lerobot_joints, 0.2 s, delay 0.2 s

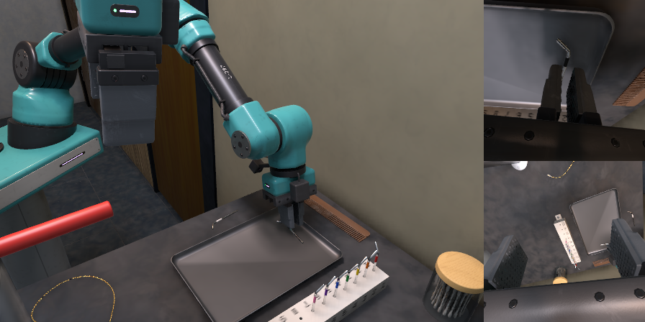R joints -16 52 33 -24 105 -40, 753 -216 400, -9 -10 -99, -79 62 1, 94. L joints -10 63 68 -20 41 -14, 816 119 35, 20 -15 -97, 58 82 0, 10. Camera 992 -433 530, -40 75 -53, 88 47 0
{"right_j1.pos": -15.6, "right_j2.pos": 52.4, "right_j3.pos": 33.4, "right_j4.pos": -24.4, "right_j5.pos": 105.5, "right_j6.pos": -39.7, "right_grip.pos": 100, "left_j1.pos": -9.7, "left_j2.pos": 62.6, "left_j3.pos": 68.2, "left_j4.pos": -19.9, "left_j5.pos": 41.0, "left_j6.pos": -13.6, "left_grip.pos": 11}

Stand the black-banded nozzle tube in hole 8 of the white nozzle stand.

{"right_j1.pos": -15.6, "right_j2.pos": 52.4, "right_j3.pos": 33.4, "right_j4.pos": -24.4, "right_j5.pos": 105.5, "right_j6.pos": -39.7, "right_grip.pos": 100, "left_j1.pos": -9.3, "left_j2.pos": 63.7, "left_j3.pos": 68.3, "left_j4.pos": -20.4, "left_j5.pos": 39.7, "left_j6.pos": -13.3, "left_grip.pos": 11}
